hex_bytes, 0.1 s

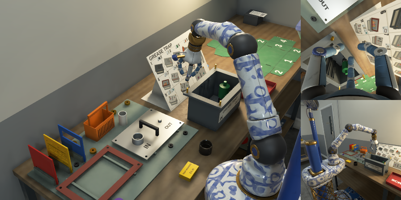R 165 834 1349, -13 98 13, 12 -11 99, 40, tips 0 -28 146, 24 14 146, -24 14 147. Base. Camera 1057, 0 59 81, 100 1 0

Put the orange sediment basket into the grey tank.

9147958147F1819736B86800800800800800800800800800800800800
